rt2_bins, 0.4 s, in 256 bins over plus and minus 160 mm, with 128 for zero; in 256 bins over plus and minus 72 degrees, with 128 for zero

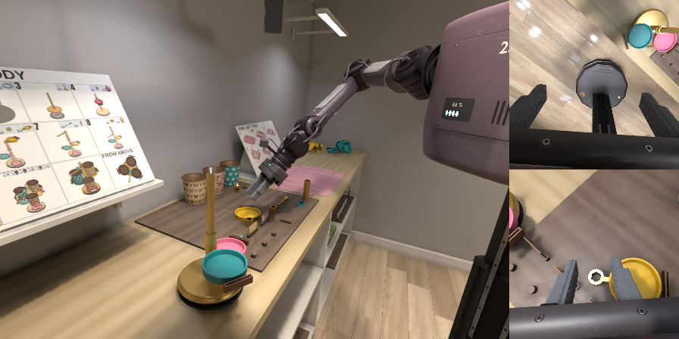R 459 -380 123, 66 11 -75, 18 -98 1, 38. L 498 117 521, 0 0 -100, 0 -100 0, 110. Base. Camera 557 398 443, -12 -95 -29, -99 12 4

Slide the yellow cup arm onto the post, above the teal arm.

0 126 127 100 128 128 129 167 128 128 128 128 128 128 0 128 128 128
